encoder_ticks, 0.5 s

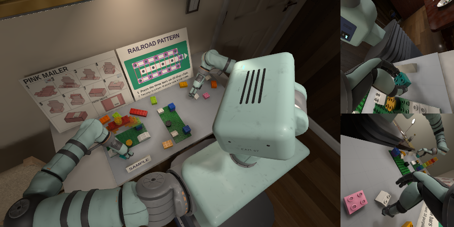R joints 49 56 -39 93 136 -102 -43, 451 -213 62, 1 1 -100, -37 93 0, 67, tips 13 -1 104, 18 79 105, 3 79 105. L joints 54 85 -63 117 148 -93 -76, 309 287 64, 0 0 -100, 76 65 0, 26, tips 12 -18 104, 18 -57 106, 4 -57 106. Torso joints 252. Base. Camera 35 232 798, 42 -28 -86, -50 -86 4
2604,2687,1608,3102,3594,886,1557,67,13,-1,104,18,79,105,3,79,105,2658,3018,1328,3383,3735,990,1186,26,12,-18,104,18,-57,106,4,-57,106,252,0,0,2048

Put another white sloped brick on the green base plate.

2594,2676,1601,3078,3586,878,1530,65,13,3,104,18,76,105,3,76,105,2658,3018,1327,3382,3735,990,1187,11,14,-37,99,18,-46,102,4,-50,103,252,0,0,2048
